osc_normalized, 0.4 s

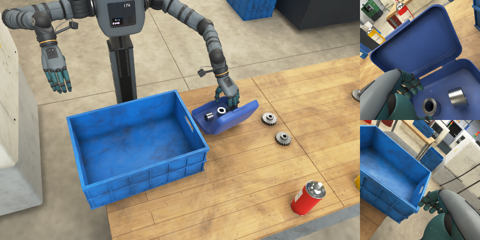R 468 -291 252, 8 1 -100, 99 9 8, 73, tips 15 3 125, 21 91 125, 4 91 125, -12 91 122, -28 93 108. L 599 330 75, -1 -3 -100, -93 -38 2, 52, tips 15 -13 125, 22 -80 126, 3 -80 126, -13 -77 122, -28 -81 110. Camera 1353 -189 1020, -59 25 -77, 33 94 5

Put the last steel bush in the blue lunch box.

[0.000, 0.000, 0.000, 0.000, 0.000, 0.000, -0.52, 0.000, 0.000, 0.000, 0.000, 0.000, 0.000, 0.000, 0.000, 0.000, 0.000, 0.000, 0.000, 0.000, 0.000, 0.000, -0.125, -0.031, 0.471, 0.000, 0.000, 0.000, -0.51, 0.000, 0.025, 0.000, 0.000, -0.035, -0.006, 0.000, -0.031, -0.006, 0.000, -0.037, 0.001, 0.005, -0.031, -0.005]
